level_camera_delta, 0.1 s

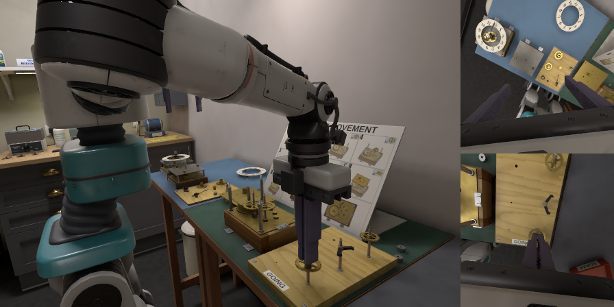R 118 278 419, 0 100 0, 49 0 -87, 3. L -185 40 1054, 0 100 0, 92 0 -40, 128. Base. Camera 357, -1 21 98, 100 7 0

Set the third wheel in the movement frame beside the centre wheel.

R500482500500500500497 L500500500
